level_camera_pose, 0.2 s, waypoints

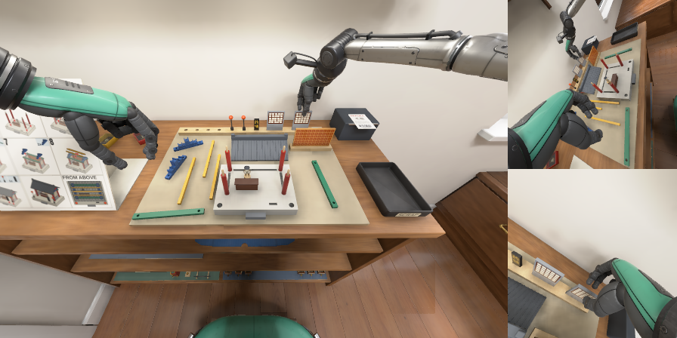R 171 286 549, 0 100 0, 1 0 100, 22, tips 15 28 124, 24 65 125, 6 65 125, -10 40 66, -21 39 59. L -211 202 220, -1 100 1, -76 0 -65, 30, tips 15 -25 125, 24 -69 126, 6 -69 125, -10 -40 66, -21 -39 60. Base. Head 0 33. Camera 390, 0 73 68, 100 0 0
R543571387500600500501500600022t500500500i500500500m500500500r500500500l500500500 L447551305499600501424500435030t500500500i500500500m500500500r500500500l500500500 B500500500 E500500

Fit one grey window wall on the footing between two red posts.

R543575387499600500501500600021 Lm500500501
